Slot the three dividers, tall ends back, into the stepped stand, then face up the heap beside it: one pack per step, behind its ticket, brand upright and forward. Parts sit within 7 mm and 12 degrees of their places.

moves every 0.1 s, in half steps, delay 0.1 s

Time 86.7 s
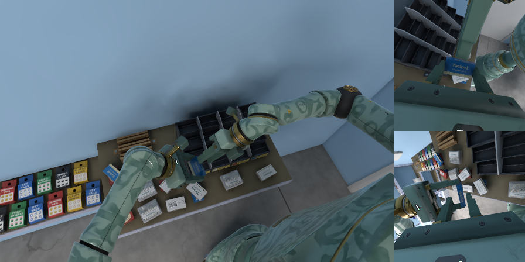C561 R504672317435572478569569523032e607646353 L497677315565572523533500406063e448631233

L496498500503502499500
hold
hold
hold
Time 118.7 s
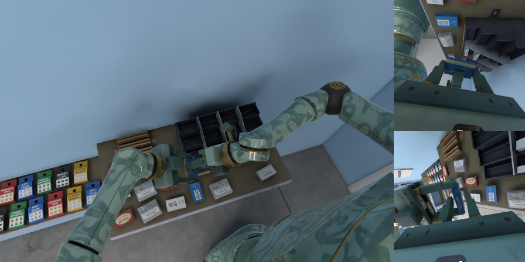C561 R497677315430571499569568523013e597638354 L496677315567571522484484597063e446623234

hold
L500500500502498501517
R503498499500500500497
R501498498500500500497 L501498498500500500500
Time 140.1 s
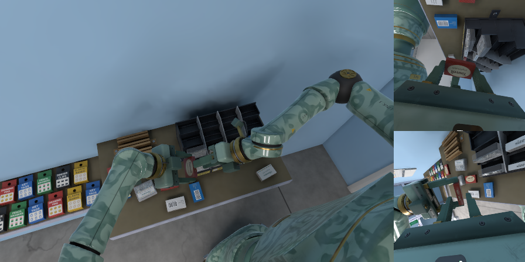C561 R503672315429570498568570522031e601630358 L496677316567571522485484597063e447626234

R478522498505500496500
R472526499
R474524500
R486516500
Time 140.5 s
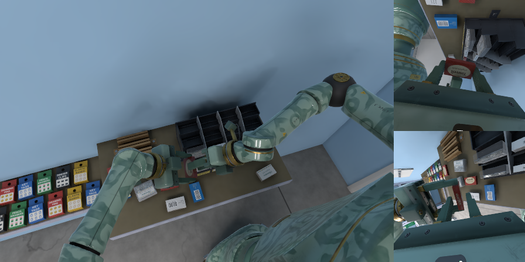C561 R498677315430572500569568523031e597633356 L496678316567571522485484597063e447626234

R497506498500502500480 L503498499
hold
R503498499
R502498501
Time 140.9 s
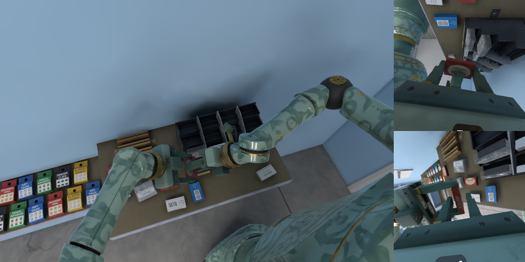C561 R497678315430572500570568523031e596633355 L496677316567571522485483597063e447626234

hold
hold
hold
R503500499501500498497
L498498499500498500517
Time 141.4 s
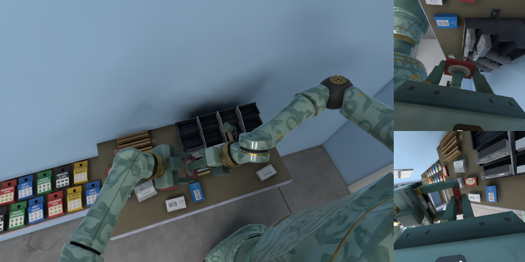C561 R497677315430571500569568523013e596633356 L496678316567571522485484597063e447626234

hold
R500500500500500500500
hold
hold
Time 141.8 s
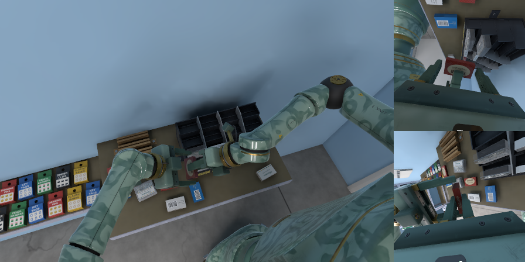C561 R497678315430572500570568523013e596633355 L496677316567571523484484597080e447625233

L495492497
R503498499 L488486493500502500500
R506500501504496498500e500486504 L480486487505508508500
R510502506508492495500 L474494481510518518500
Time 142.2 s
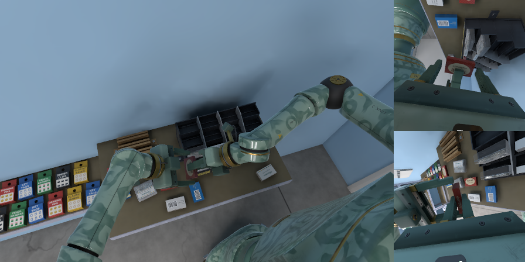C561 R498678315430572500570568524013e596632356 L494676315567571522485483597080e446624232

R525506520520480487500 L476520474520536536500
R543510534534464476500 L482546468528556550500
R561516550543446465500 L485564463528570557500
R574518560547432459500 L483570459523580561500
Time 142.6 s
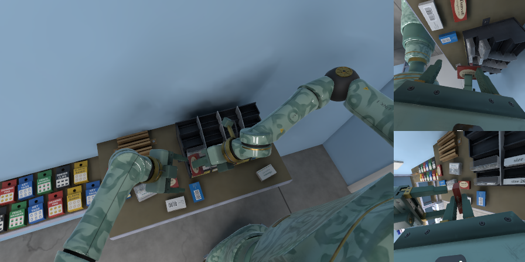C561 R504679321440580501570552548013e598620360 L489682309550585516522469592080e446624231

R580518564545420455500 L481570458517588560500
R584520566540414452500 L482566461509590557500
R585520567532408452500 L484560462502582550500
R585520564524406454500 L485550467498570541500
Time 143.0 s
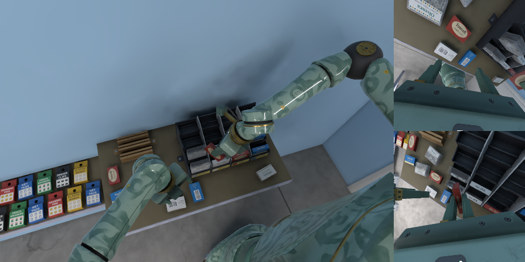C561 R521684335468595501537512592013e601603361 L486696300517598504583484554080e447627235

R576526559515410457500 L489532479496548526500
R565530550507420462500 L497516489496526514500
R548530537502442473500 L499506494
R528524522501466484500 L499502497499502502500
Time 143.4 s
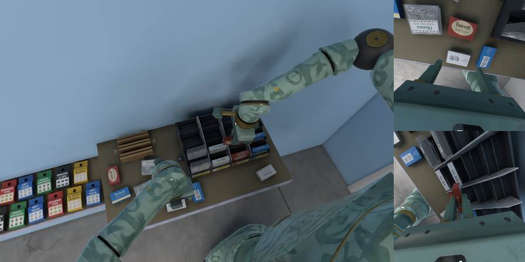C561 R536689347496600498478501598013e601599361 L484703296500600499597500526080e448629238

R514514508501484491500
hold
hold
hold
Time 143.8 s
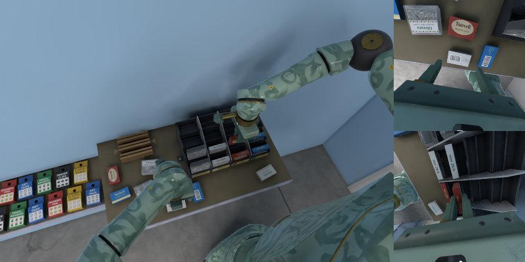C561 R539692349501600498468502595013e600600360 L484703296500600498597501526080e448629238

R502508501502502501500 L499504502503500502500
R503518502 L498512503506500501500
R503532502502502501500 L498526503
R502540501502502501500 L499538502503498499500
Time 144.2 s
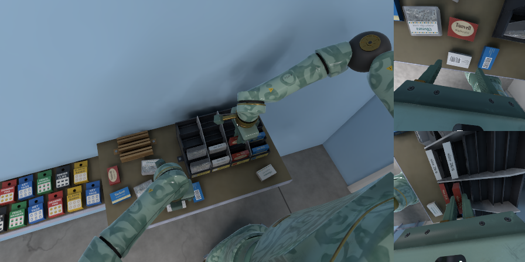C561 R539696349501600499469501595013e599602360 L483706297499600501597501526080e448631237

R502536501 L500544500
R500524500 L500542500502500501500
R501512498 L501532498
L501520498
